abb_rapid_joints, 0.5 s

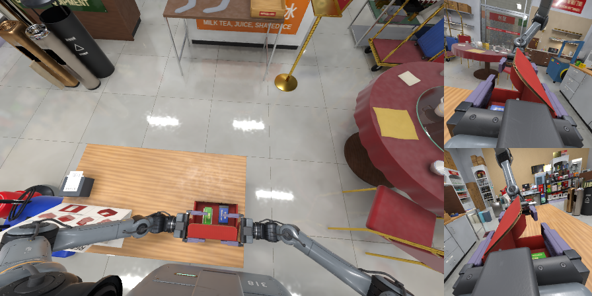R joints -7 45 -61 99 -28 37 -3, 130 -13 1015, -3 100 0, 100 3 0, 94. L joints 8 57 -89 100 2 46 10, 127 78 1014, 3 -100 0, -100 -3 0, 94. Torso joints 661. Base. Head 6 69. Camera 216 6 1768, 36 4 -93, 10 -100 0
T_ROB_R: MoveAbsJ [-7.1,45.1,-60.5,98.8,-28.2,37.2,-2.9], vmax, fine, tool0;
T_ROB_R: g_MoveTo 94.0;
T_ROB_L: MoveAbsJ [8.2,56.7,-88.8,100.2,1.5,46.2,10.2], vmax, fine, tool0;
T_ROB_L: g_MoveTo 93.7;
Set_torso [661.0];
Set_base [0.0,0.0,0.0];
Set_head [5.7,68.8];

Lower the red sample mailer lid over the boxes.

T_ROB_R: MoveAbsJ [-4.5,40.5,-59.3,93.8,-31.8,37.2,6.2], vmax, fine, tool0;
T_ROB_L: MoveAbsJ [8.9,52.8,-85.6,96.1,-1.6,46.6,20.6], vmax, fine, tool0;
Set_base [-0.1,0.0,0.0];
